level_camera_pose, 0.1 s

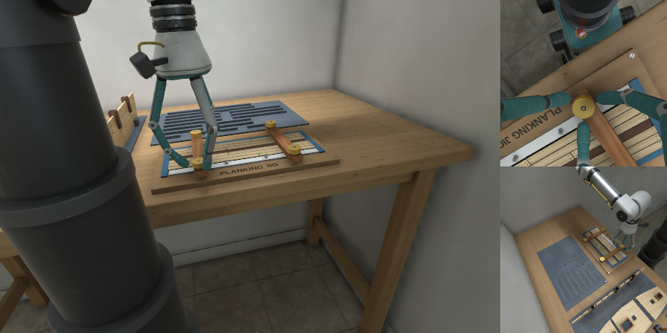R -103 205 402, 0 100 1, -64 0 77, 35, tips 0 -24 199, 20 12 200, -21 12 199. Base. Camera 1070, -3 49 87, 100 6 0
R474551351500600501436500577035t500500500i500500500m500500500 B500500500

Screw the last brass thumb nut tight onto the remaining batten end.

R474551350500600500434500575035
